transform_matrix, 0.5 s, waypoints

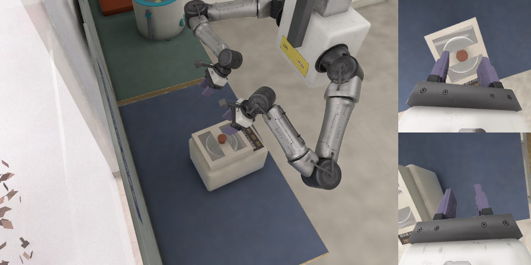R 478 -27 251, 58 -6 -81, -10 -100 0, 38. L 484 216 309, 54 -25 -80, -42 -91 0, 56. Base. Camera 802 813 1206, -19 -55 -82, -94 35 -2
right matrix: 0.807 -0.100 0.582 0.478 -0.078 -0.995 -0.062 -0.027 0.585 0.004 -0.811 0.251; gripper: 0.038
left matrix: 0.729 -0.423 0.538 0.484 -0.340 -0.906 -0.252 0.216 0.594 0.001 -0.804 0.309; gripper: 0.056
base: 0.000 0.000 0.000

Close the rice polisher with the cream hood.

right matrix: 0.807 -0.100 0.582 0.477 -0.078 -0.995 -0.062 -0.027 0.585 0.004 -0.811 0.251
left matrix: 0.731 -0.423 0.536 0.464 -0.339 -0.906 -0.252 0.225 0.592 0.002 -0.806 0.323
